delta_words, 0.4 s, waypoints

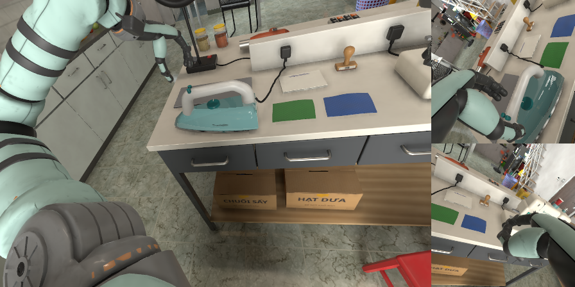R 199 163 190, -10 97 21, 58 -12 81, 0, tips 28 65 79, 24 93 102, 4 34 54. L -128 186 420, 0 100 0, -56 0 -83, 50, tips 13 -10 105, 18 -71 106, 4 -74 105. Camera 428, -17 71 69, 97 23 0

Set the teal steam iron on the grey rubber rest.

R left 43 down 51 away 65 tipaway 17 ccw 21 tipleft 5t500500500i500500500m500500500 L right 26 down 18 away 47 tipaway 1 ccw 23 open 8t500506500i500497500m500499500
